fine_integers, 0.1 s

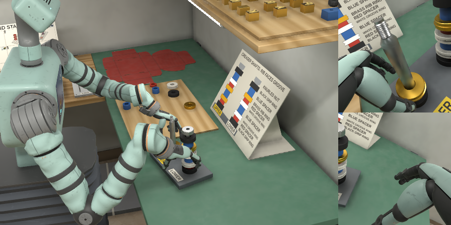R 440 -221 967, 0 35 -94, 100 0 0, 81, tips 13 -10 103, 18 89 104, 3 90 105. L 452 73 880, 3 -39 -92, -100 -6 0, 39, tips 13 -4 105, 12 -75 106, 6 -37 57. Base. Camera 293 -1304 1765, 10 87 -49, 99 -15 -6
44036,-22109,96662,-20336,-20245,-3615,8060,1264,-1034,10330,1782,8898,10428,341,8962,10528,45196,7312,88012,20700,-19404,4214,3920,1315,-421,10468,1249,-7550,10557,558,-3652,5722,0,0,0

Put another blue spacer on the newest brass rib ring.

44029,-22097,96673,-20345,-20251,-3600,8060,1258,-1031,10331,1784,8896,10429,337,8961,10529,44775,11137,90699,20849,-19279,4236,4051,1327,-309,10463,1253,-7615,10553,557,-3657,6158,-3,-2,-3
